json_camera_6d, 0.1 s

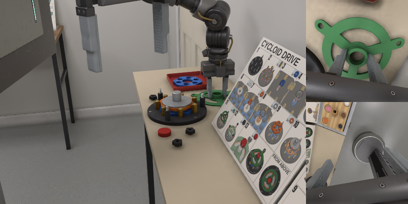R -33 -70 518, 5 92 38, -74 29 -61, 110. L 232 -31 1323, 5 92 38, 99 -9 9, 43. Base. Camera 511, -5 -92 -38
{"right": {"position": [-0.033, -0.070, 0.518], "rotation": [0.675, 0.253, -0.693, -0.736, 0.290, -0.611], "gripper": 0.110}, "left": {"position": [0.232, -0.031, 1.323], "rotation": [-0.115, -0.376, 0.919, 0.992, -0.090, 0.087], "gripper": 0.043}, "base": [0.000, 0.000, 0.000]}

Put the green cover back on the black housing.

{"right": {"position": [-0.033, -0.070, 0.518], "rotation": [0.675, 0.253, -0.693, -0.736, 0.290, -0.611], "gripper": 0.110}, "left": {"position": [0.232, -0.040, 1.319], "rotation": [-0.089, -0.378, 0.921, 0.995, -0.080, 0.063], "gripper": 0.033}, "base": [0.000, 0.000, 0.000]}
